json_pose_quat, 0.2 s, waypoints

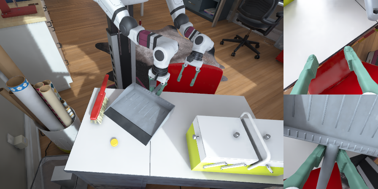R 553 -111 859, 3 -8 -100, -92 -38 1, 21. L 558 83 846, 30 -49 -82, -82 -57 5, 56. Camera 928 -413 1382, -56 34 -76, 49 87 3
{"right": {"position": [0.553, -0.111, 0.859], "rotation": [0.028, 0.831, -0.555, 0.034], "gripper": 0.021}, "left": {"position": [0.558, 0.083, 0.846], "rotation": [0.159, 0.849, -0.434, 0.256], "gripper": 0.056}}

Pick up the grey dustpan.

{"right": {"position": [0.538, -0.097, 0.815], "rotation": [-0.015, 0.831, -0.555, -0.024], "gripper": 0.000}, "left": {"position": [0.558, 0.084, 0.847], "rotation": [0.163, 0.850, -0.430, 0.258]}}
